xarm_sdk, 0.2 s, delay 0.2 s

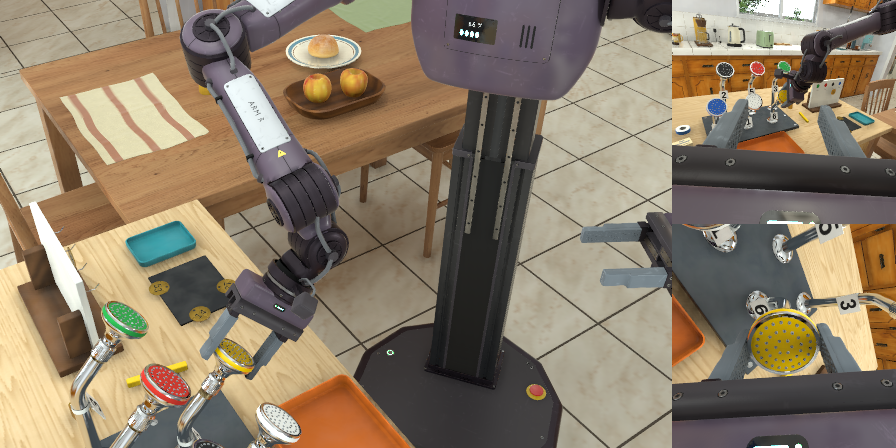R 607 -242 173, 57 -42 -71, 35 -65 67, 64. L 436 204 358, 39 -92 0, -92 -39 0, 71. Camera 1226 141 972, -74 -27 -62, -34 94 0
right.set_servo_cartesian([607.0, -242.2, 173.3, 136.5, -13.1, 40.3])
right.set_gripper_position(498)
left.set_servo_cartesian([436.3, 204.3, 357.9, 52.7, -89.8, 60.2])
left.set_gripper_position(548)

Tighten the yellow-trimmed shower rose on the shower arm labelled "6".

right.set_servo_cartesian([607.2, -241.8, 173.3, 148.3, -34.1, 11.1])
right.set_gripper_position(452)
left.set_servo_cartesian([436.2, 204.3, 358.0, 55.2, -89.8, 57.7])
